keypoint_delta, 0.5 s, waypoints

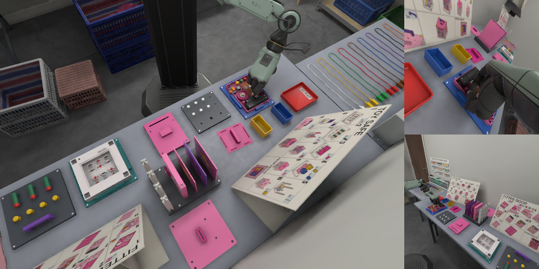R 243 740 578, 1 100 -1, -62 0 -78, 0, tips 22 42 128, 25 66 130, 8 54 77, -13 51 68. Base. Camera 770, 1 89 45, 100 -1 0

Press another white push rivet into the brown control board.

R500515499501499504501499504t501507498i501494497m500500500r500500500 B500500500
